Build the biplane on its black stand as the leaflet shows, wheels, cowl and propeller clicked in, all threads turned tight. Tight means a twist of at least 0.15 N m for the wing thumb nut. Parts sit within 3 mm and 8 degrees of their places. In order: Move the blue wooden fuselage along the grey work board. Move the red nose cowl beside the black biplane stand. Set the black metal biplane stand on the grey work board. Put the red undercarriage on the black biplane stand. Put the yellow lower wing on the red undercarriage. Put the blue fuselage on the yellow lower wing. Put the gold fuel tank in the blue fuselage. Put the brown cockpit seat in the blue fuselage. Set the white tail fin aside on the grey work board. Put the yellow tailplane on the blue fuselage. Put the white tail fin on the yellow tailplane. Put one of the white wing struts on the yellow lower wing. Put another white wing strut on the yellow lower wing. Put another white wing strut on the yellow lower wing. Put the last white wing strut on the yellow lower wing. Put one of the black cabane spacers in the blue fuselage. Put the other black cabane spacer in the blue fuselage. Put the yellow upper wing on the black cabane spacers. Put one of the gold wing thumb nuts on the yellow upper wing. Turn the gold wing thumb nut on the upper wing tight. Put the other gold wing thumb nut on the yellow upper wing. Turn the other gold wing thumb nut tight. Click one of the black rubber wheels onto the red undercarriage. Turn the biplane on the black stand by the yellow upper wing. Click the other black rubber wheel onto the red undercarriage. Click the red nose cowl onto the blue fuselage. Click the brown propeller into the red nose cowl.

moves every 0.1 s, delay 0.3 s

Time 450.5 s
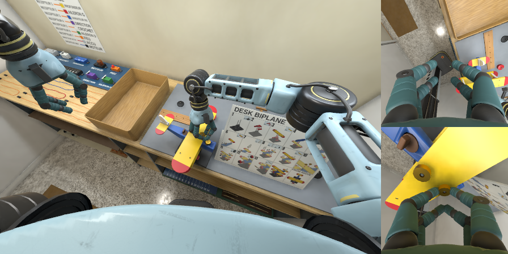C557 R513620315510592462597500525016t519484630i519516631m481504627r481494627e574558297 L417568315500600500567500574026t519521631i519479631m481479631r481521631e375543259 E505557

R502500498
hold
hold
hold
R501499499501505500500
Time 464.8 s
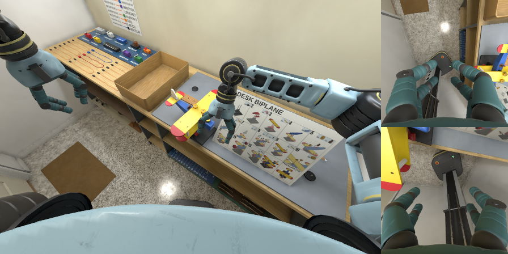C557 R529608310486593466589497454083t519451631i519551631m481550631r481449632e603554283 L417568315500600500567500574026t519521631i519479631m481479631r481521631e375543258 E505557

R578496479500513494500t500505493i500486485
R578496479500513494500t500504496i500495494m500495494r500505493
R578496479501513494500i500497496m500498497r500504495
R578496479501513494500t500505498i500496500m500496499r500503500
R579496479501513494500t500501500i500498498m500499499r500502498
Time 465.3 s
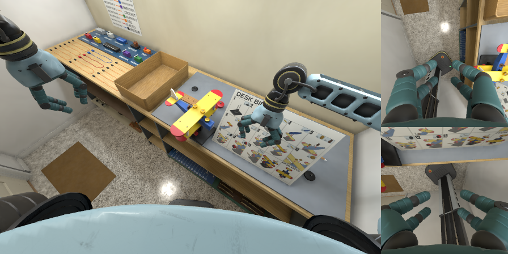C557 R563606302487595471577491437044t519470614i519530615m481529614r481470615e622552257 L417568315500600500567500574026t519521631i519479631m481479631r481521631e375543259 E505557

R579495479501513494500t500503499i500494498m500494498r500506498
R578495480501513494500t500498500i500500498m500501499r500500498
R578495479501513494500i500501499m500501500r500499499
R578496479501513495500t500498500
R579496479501513495500e499499471
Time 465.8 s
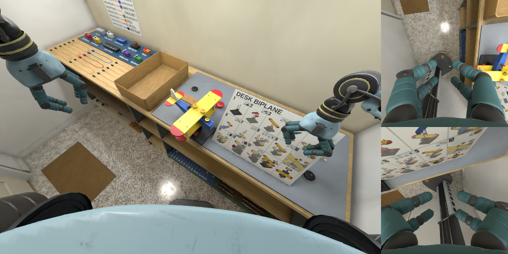C557 R597604293489596475562487423035t519474612i519526612m481525612r481474612e627549232 L417568315500600500567500574026t519521631i519479631m481479631r481521631e375543259 E505557

R579496479501513495500m500501500e499500479
R577498480501514494500e499501485
R570508483502519493500e499500490
R560523486503524492500e499500494
R537542493504529491500e500501496
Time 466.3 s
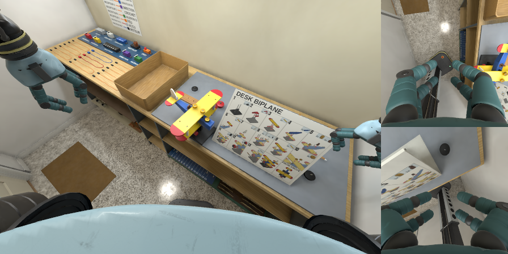C557 R631602285490597479544485412039t519472612i519528612m481527612r481472612e626548220 L417568315500600500567500574026t519521631i519479631m481479631r481521631e375543260 E505557

R515557501505532491500e501502499
R498566506506534491500e500503503
R491570508507535492500e501504508
R489571508507535493500e502505513
R489571508507535494500e502507519
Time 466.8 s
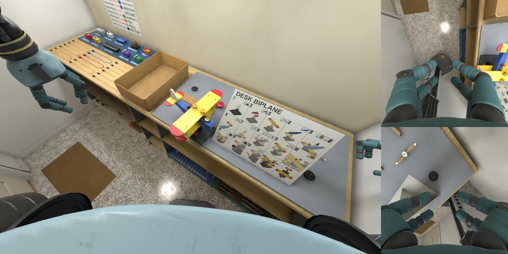C557 R650618282494599487505487401039t519472612i519528612m481528612r481472612e626549219 L417568315500600500567500574026t519521631i519479631m481479631r481521631e375543260 E505557

R490566507507531496500
R491559505506525497500
R494546503505516498500
R497533501
R498518500
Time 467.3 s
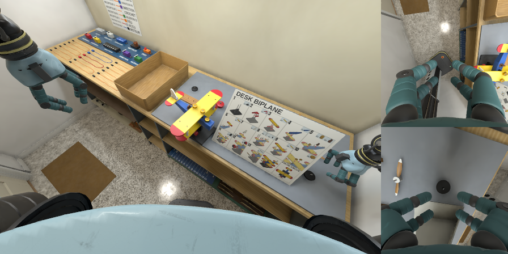C557 R646648286498600497455497411039t519472612i519528612m481528612r481472612e627552227 L417568315500600500567500574026t519521631i519479631m481479631r481521631e375543259 E505557

hold
hold
R500500499
hold
R500501499
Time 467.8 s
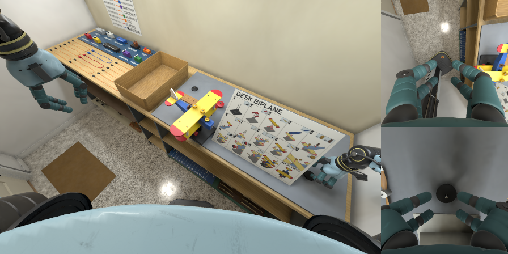C557 R645660286500600500446500416039t519472612i519528612m481528612r481472612e627554231 L417568315500600500567500574026t519521631i519479631m481479631r481521631e375543259 E505557

R498507498
R497514497
R497521498499501499500
R498525498
R499523499e497507517
R499517499
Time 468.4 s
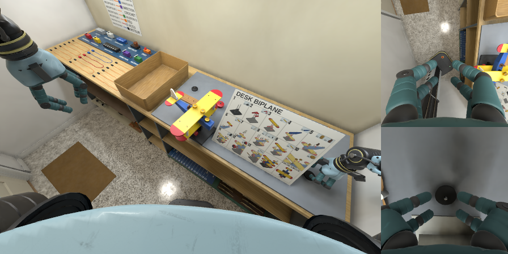C557 R644663286500600500446500416039t519472612i519528612m481528612r481472612e627556234 L417568315500600500567500574026t519521631i519479631m481479631r481521631e375543259 E505557

R500508499
hold
hold
hold
Rm500501501
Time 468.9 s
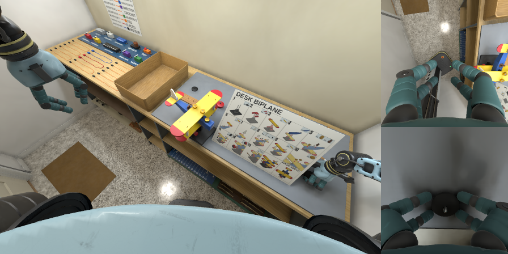C557 R644671286500600500445500416039t519473612i519528612m481527612r481473612e626559238 L417569315500600500567500574026t519521631i519479631m481479631r481521631e375543259 E505557

Rt500503498i500497498m500496498r500503498
Rt500510498i500490498m500490498r500510498
Rt500510498i500490498m500490498r500510498
Rt500502500i500499500m500501500r500502500
Rt500502497i500494496m500492496r500507496
Rt500508493i500485490m500484490r500514490
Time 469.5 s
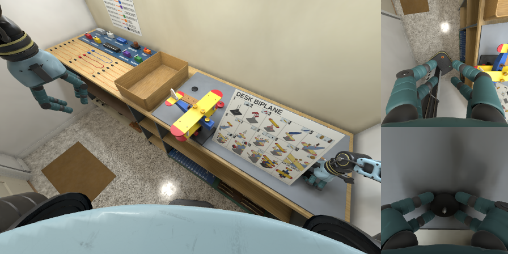C557 R644671286500600500445500416030t519477611i519523611m481524611r481476610e626559239 L417569315500600500567500574026t519521631i519479631m481479631r481521631e375543259 E505557

Rt500512491i500480486m500479485r500519486
Ri500482487m500481486
Rt500510494i500483488m500481487r500518488
hold
Rm500482488
hold
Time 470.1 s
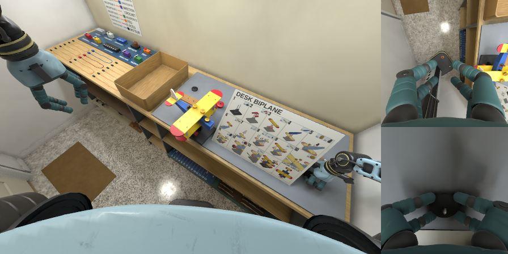C557 R644671286500600499446500416026t519479608i519522609m481522609r481478609e626559239 L417568315500600500567500574026t519521631i519479631m481479631r481521631e375543259 E505557

hold
hold
hold
R499499500
R498499500
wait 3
R499486499 L505501501499495496500t500507500i500494500m500493500r500507500
R499470499501500501500 L511503504498489492500i500493500m500492500r500508500
R498449500501501502500 L519506508496482487500t500506500
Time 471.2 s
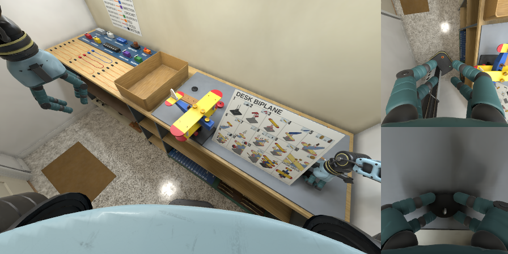C557 R644671286500600499446500416026t519479608i519522609m481522609r481478609e626559239 L417568315500600500567500574026t519521631i519479631m481479631r481521631e375543259 E505557

R496434500501502504500 L524507511495477483500
R494424501501503505500 L528508513493473481500
R493421501501503506500 L530509514491472480500
R493420501500503506500e497491468 L530509514489472480500
R493421502500503507500e497496474 L531509514487473480500
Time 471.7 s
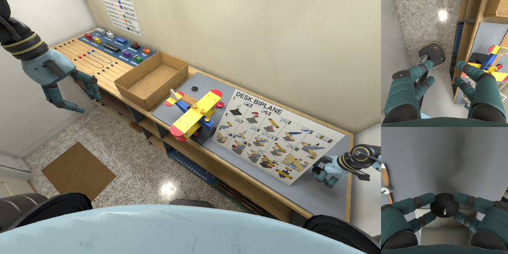C557 R643650286497600501444499417026t519479608i519522609m481522609r481478609e627551225 L426571319519598496544495590040t519528631i519472631m481472631r481528631e375543262 E505557

R493421502500503507500e496499481 L531509514486474480500
R493421502500504507500e496500488 L531509514484474480500
R492421502500504508500 L531509514482475481500
R488423503500504508500 L530509514481476481500
R474434509501505511500 L530509514479478481500
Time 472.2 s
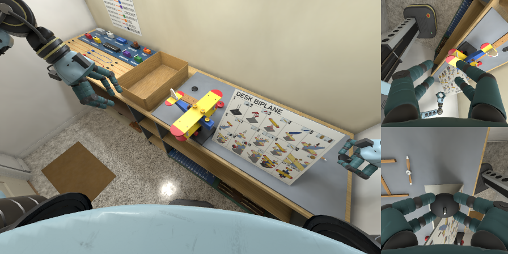C557 R640615288489599503440496420026t519479608i519522609m481522609r481478609e625549213 L441575326550586491505508600041t519528631i519472631m481471631r481528631e377544266 E505557

R457448517501506513500 L531510514478479481500
R442468524500508515500 L531510514476480482500
R433485528500508516500t500509495m500481487 L531510514475481482500
R429495530500509517500 L531511514474483482500
R427499530500509518500 L531511513473484482500
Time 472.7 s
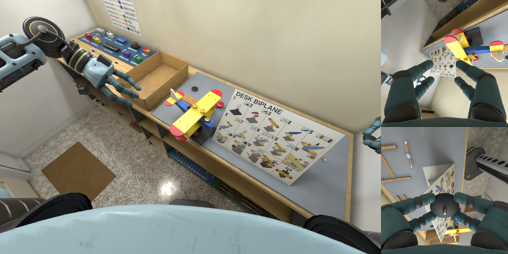C557 R626588294474596507434487426026t519479608i519522609m481522609r481478609e625548216 L455578332574565486479542588041t519528631i519472631m481471631r481528631e379547272 E505557

R427499530499508518500 L531510513472486483500e512509520
R427500530499508518500 L532510513471487483500
R427500531499508518500 L532510514471489483500
R427500530499508518500 L532511514470491483500
R426500530498508518500 L532511513469493483500
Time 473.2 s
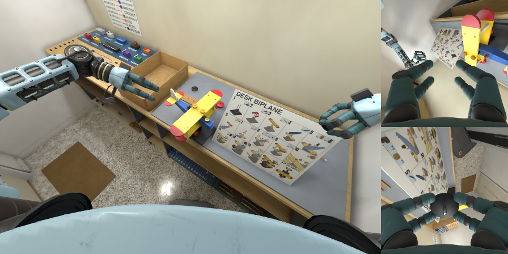C557 R595587308453588510430470435026t519479608i519521609m481522609r481478609e627548226 L470582338591537484478579557041t519528631i519472631m481471631r481528631e384551280 E505557

R426500530498508518500e497502538 L532511513469495483500
R426500530498507518500e494502541 L532510513469497483500
R427500530498507518500e492503544 L532510513470498483500
R427501530497507518500e488506545 L530509511472500485500
R427500530497507518500e484508547 L526508510476501487500
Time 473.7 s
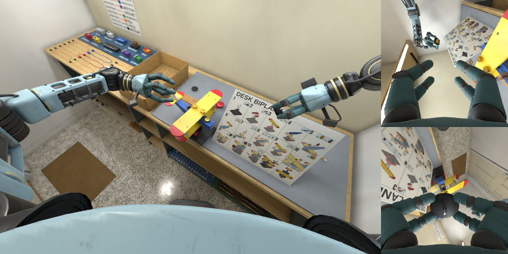C557 R566587320435575514433453443026t519479608i519521609m481522609r481478609e627549238 L483586344598509483494598517041t519528631i519472631m481471631r481528631e392559288 E505557

R427500530497506518500 L519505507481501490500
R427500530496506518500 L513504504487501492500
R427500530496506519500 L507502501493500495500
R428501529495506521500 L503501500497500498500
R439501524494506523500 L500499499
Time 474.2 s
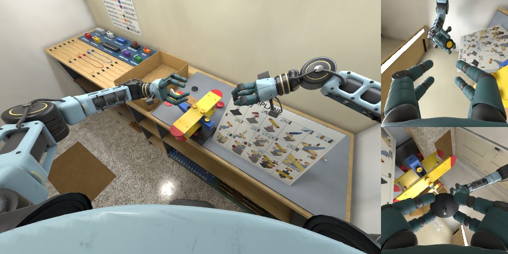C557 R531587336418555517444432452026t519479608i519521609m481522609r481478609e619552262 L495589349597481484515596477041t519528631i519472631m481471631r481528631e406570296 E505557

R454501518494506523500
R470501512494505519500 L500499498
R482501507496504515500
R491501503
hold
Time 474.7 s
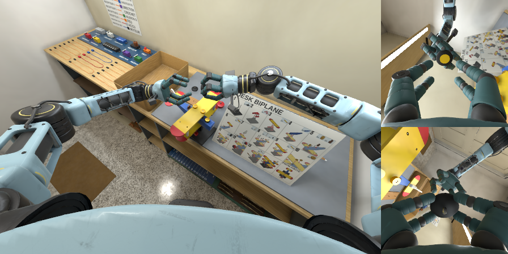C557 R507587346406529520465414463026t519479608i519521609m481522609r481478609e607564276 L496589349597479484516595475041t519528631i519472631m481471631r481528631e408571296 E505557

hold
R499500499500500501500
hold
hold
hold
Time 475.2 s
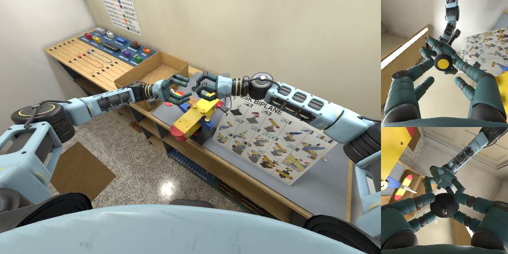C557 R505587348405522522471411465026t519479608i519521609m481522609r481478609e605568276 L496589349597479484516595475041t519528631i519472631m481471631r481528631e408571296 E505557

hold
R501499498t500508496i500483488 L499499498
hold
R501499498
hold
L500500499
hold
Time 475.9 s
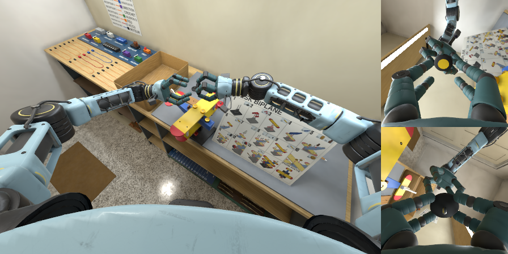C557 R505587348405522521472411465026t519479609i519521609m481522609r481478609e605568276 L496589349597479484516595475041t519528631i519472631m481471631r481528631e407571296 E505557

hold
L506497497
L513494496
L521492494500500499500
L524492494
L522494495
L516496496
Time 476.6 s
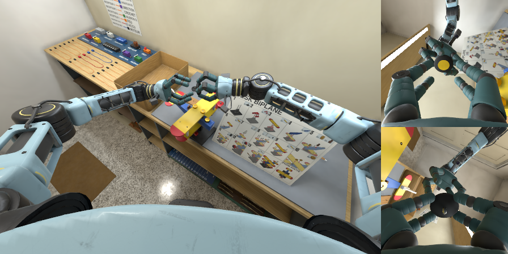C557 R505587347405522521472411465027t519479609i519521609m481522609r481478609e606568276 L500588348596479484517595475041t519528631i519472631m481471631r481528631e409571297 E505557

L509497497
hold
hold
hold
Lt500495500i500506500m500506500r500495500
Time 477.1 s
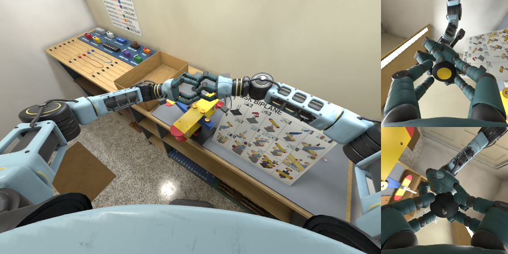C557 R505587347405522521472411465027t519479609i519521609m481522609r481478609e605568276 L506587347596478484517595475041t519528631i519472631m481471631r481528631e411571298 E505557

Lt500489500i500512500m500512500r500489500
Lt500489500m500512500r500489500
L500500498t500498499i500506498m500506498r500495498
Lt500491496i500518493m500518493r500483494
Lt500483492i500529486m500529486r500472487
Lt500481492i500530485m500530485r500470486
Li500529486m500529486
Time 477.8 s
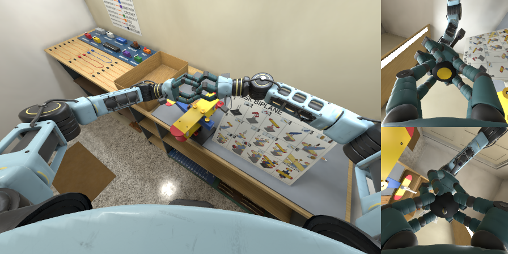C557 R505587347405522521472411465027t519478609i519521609m481522609r481478609e606568276 L506587347596478484517595475028t519522630i519478631m481477631r481523631e411571298 E505557

Lr500471487
Lt499483494
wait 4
Rt500505498i500491495m500490494r500510494
Rt500500499i500501500m500501500r500500499
Rt500498500i500502500m500502500r500498500
Rt500497501i500503501m500503501r500497501
Rt500495503i500505503m500504503r500496503
Rt500495503i500505503m500505503r500496503
Rt500496503m500503502r500497503
Rt500499501i500501501m500501501r500499501
hold
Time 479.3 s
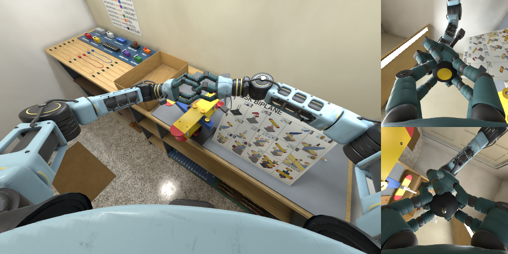C557 R505587348405522522472411465039t519472612i519527612m481528612r481472612e606568276 L506587347596479484517595475027t519522630i519479631m481478631r481522630e410571298 E505557

hold
R512497496t500489512i500514515m500514515r500487515 L490500497498499502500
R524494493501500498500t500477519i500527519m500527519r500473519 L479502493496498503500
R531495492507498493500t500476515 L473502484491497507500
R528498494514495486500i500519506m500518506r500482506 L474501475486496510500
R517504497519492481500t500491501 L476499469482495511500
R507508501522490478500r500496500 L477498467481494511500
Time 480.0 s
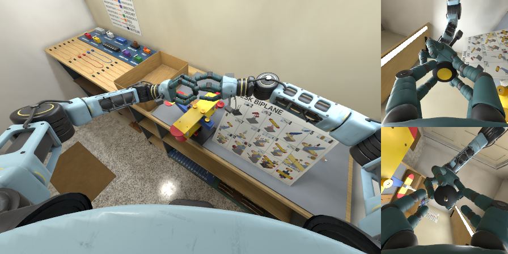C557 R511586346405524522469412463082t518451630i519549630m481550630r481450630e609566272 L500588345597482487514594470027t519522630i519479631m481478631r481522630e404570294 E505557

R500511503522489477500 L478499467480492510500
R497511504522488477500 L479499467480491509500
R496511504521486477500 L479499466481491508500
R496511503520485477500 L480498466481491507500
R496511503519484478500 L480498466481490506500
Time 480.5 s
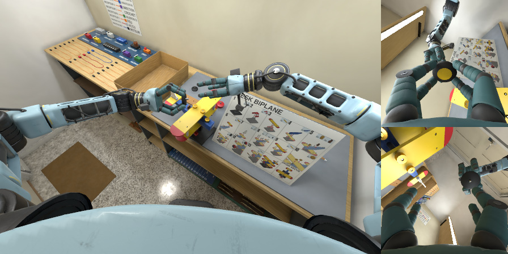C557 R516590347413546519454441433100t518442631i519558631m481558631r481442631e610559275 L491588332600496502504584445027t519522630i519479631m481478631r481522630e386561280 E505557

R496511503518483478500 L480499466481488505500
R497511503517481478500 L480500466482488503500
R497511503517480478500 L481501468482487502500
R497511504516479479500 L485509471483487501500
R496511504514478479500 L491518475483486500500
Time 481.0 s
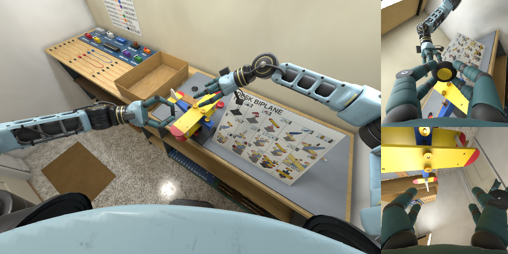C557 R514595349429568515461479410100t518442631i519558631m481558631r481442631e603554282 L481588319598508519509565424027t519522630i519479631m481478631r481522630e375554260 E505557

R496511504513477479500 L498531482483486498500
R497511504512476479500 L504542487483486496500
R497512504511475480500 L508550490484486495500
R496512504509475480500 L510555491485485495500
R496512503508474480500 L510557491485484495500e512525537
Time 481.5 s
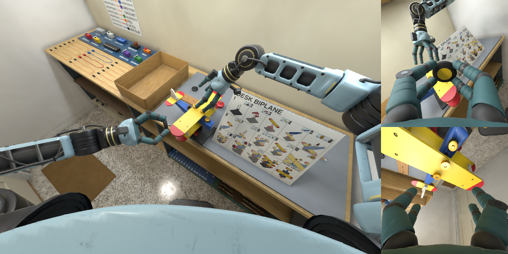C557 R513601351449585511493508401100t518442631i519558631m481558631r481442631e594550290 L477597310592514536527543414027t519522630i519479631m481478631r481522630e373553250 E505557

R496512502507474481500 L509557491486483494500
R496511502505473481500 L509557492487483493500
R497512503504473481500 L509557492487484491500
R497512503502472482500 L510556492488484489500
R497514503501472483500 L510555492489484488500e533550520
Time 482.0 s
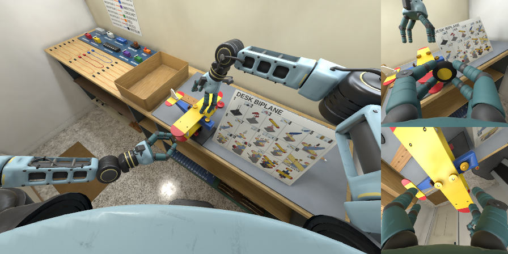C557 R512607352471595506532516407100t518442631i519558631m481558631r481442631e583548294 L481619306584514552549521415027t519522630i519479631m481478631r481522630e377561261 E505557

R497518502500475485500 L511555493490485487500e537551515
R498523501499480487500 L514554497491486487500e541550509
R499525500499487492500 L526546512492488488500e545546508
R500523500500494496500 L537535528494491490500e548538510
R501515499 L542520539496494494500e543525514
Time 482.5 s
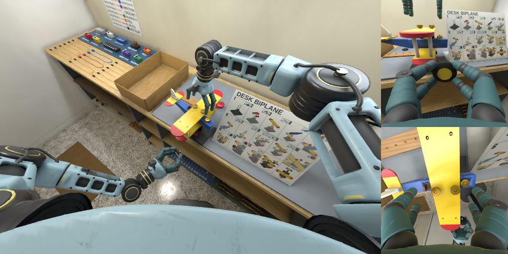C557 R511615354497600500571502430100t518442631i519558631m481558631r481442631e565549298 L485647304571509569570494429027t519522630i519479631m481478631r481522630e394587273 E505557

L539508540e535514516
L531501533
L522498524
L512498514
hold
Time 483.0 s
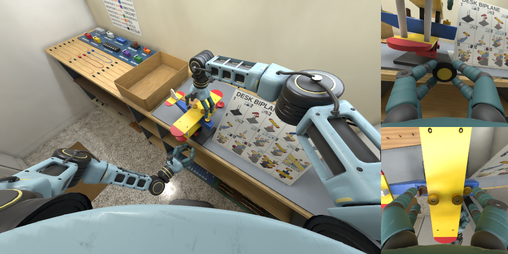C557 R510621354500600499575499434100t518442631i519558631m481558631r481442631e560552298 L501657318566507575575484436027t519522630i519479631m481478631r481522630e411598278 E505557

hold
hold
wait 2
R501506498t500507500i500493500m500493500r500507500 L499499503t499482493i501531484m501532484r501468484
R502511497t500513500i500487500m500487500r500513500 L496499508t499480492i501533482m501534482r501466482
R502511497t500513499i500487500m500487500 L493500515i501534482m501534482r501466482
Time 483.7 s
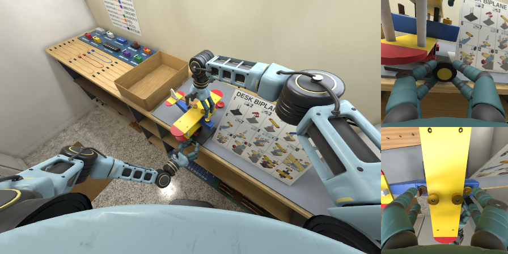C557 R510621354500600500575499434100t518442631i519558631m481558631r481442631e561551299 L504656322566507575575484436027t519522630i519479631m481478631r481522630e414598279 E505557

R501506498501500501500t500513491i500487493m500487492r500512493 L491501520501500500500i501534482m501534482r501466482
Rt500506498i500493501m500494501r500506501 L492501521
Rt500512501i500482500m500482500r500518500 L494500519
R501498498500500500500t500519503i500467498m500467498r500531498 L498499514
Rt500526498i500458491m500458491r500540491 L501500509500500500500
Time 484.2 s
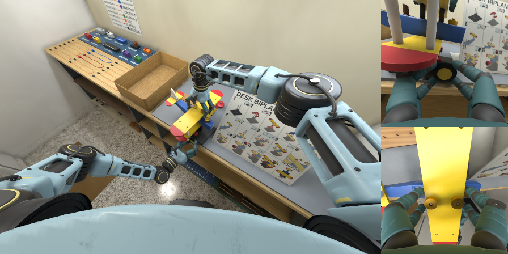C557 R511624354500600500575500434070t518458626i519544628m481544628r481456628e562553298 L501656328566507575575484436027t519522630i519479630m481478630r481522630e413597281 E505557

Ri500461491m500460491r500539491 L502500505
Rt500516494i500472493m500472492r500528493
R500506499t500517494m500472492r500530493 L501500501
Rt500518494i500470492m500470491r500531492
Ri500469491m500469490r500532491
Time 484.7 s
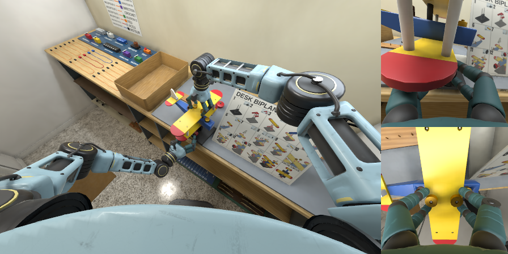C557 R511623355500600501575501434052t518465630i519534631m481534630r481465631e562552299 L501657334566506575575484435027t519522630i519479630m481478630r481522630e414597283 E505557

Ri500469491m500469490r500535490
Rt500501500i500470490
hold
Rr500537489
R499500501
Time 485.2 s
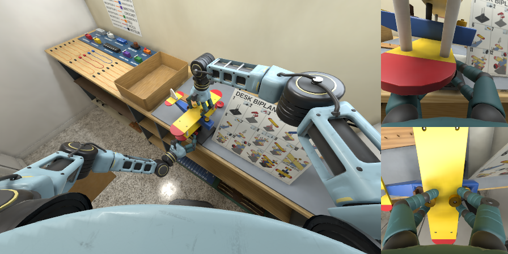C557 R511623355499600500575501434031t518483624i519530630m481531630r481462631e561553300 L501657334566506575575484436027t519522630i519479630m481478630r481522630e414597283 E505557

hold
hold
hold
hold
hold
hold
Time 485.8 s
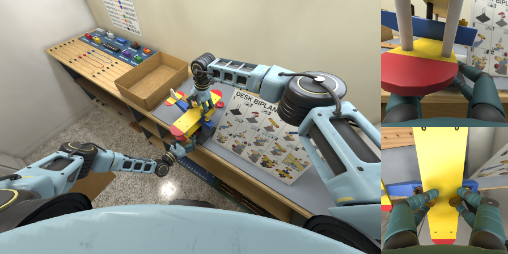C557 R511623354499600500575500434031t518483624i519530630m481530630r481462631e562552299 L501657334566507575575484436027t519522630i519479630m481478630r481522630e414597283 E505557

R498503501 L502500503
R498506501 L504500506
R498507501 L505501508
R498509501 L506500509
L508500511
L509500511i501534482m501534481r501466482
Li501534482m501534481r501466482
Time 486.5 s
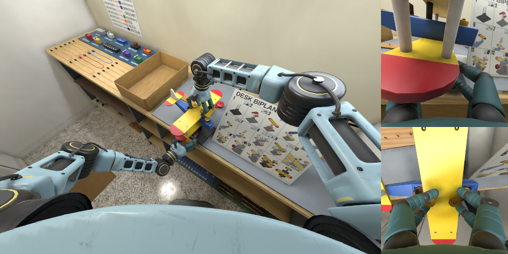C557 R511623355500600500575501434031t518483624i519530630m481530630r481462631e562553300 L502657336566507575575484436026t519521630i519479630m481478630r481522630e416597284 E505557

R498509501 L506500507i501534482m501534482r501466483
Li501534482m501534482r501466482
hold
Lt500479491r500467483
hold
Lt500478491i500535481m500535481r500465482
